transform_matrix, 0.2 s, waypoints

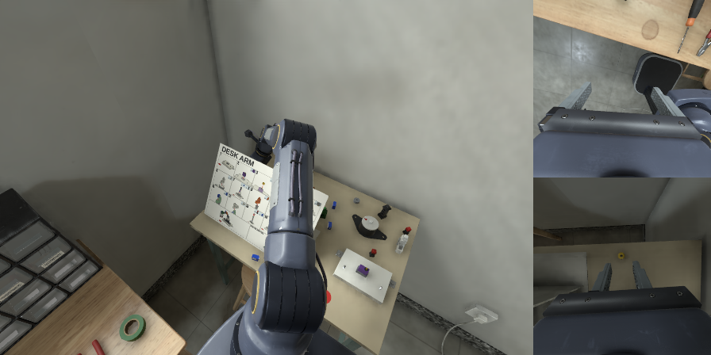R 488 -668 63, 40 2 -91, 4 -100 0, 38. L 191 469 346, 0 0 -100, 17 -99 0, 110. Base. Camera 16 -67 826, 37 -56 -74, -83 -56 0
right matrix: 0.914 0.035 0.404 0.488 0.032 -0.999 0.016 -0.668 0.404 -0.002 -0.915 0.063; gripper: 0.038
left matrix: 0.986 0.167 -0.001 0.191 0.167 -0.986 -0.003 0.469 -0.001 0.003 -1.000 0.346; gripper: 0.110
base: 0.000 0.000 0.000

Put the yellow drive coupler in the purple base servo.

right matrix: 0.912 0.028 0.410 0.499 0.025 -1.000 0.013 -0.667 0.410 -0.002 -0.912 0.049
left matrix: 0.986 0.167 0.000 0.191 0.167 -0.986 -0.003 0.469 -0.001 0.003 -1.000 0.346
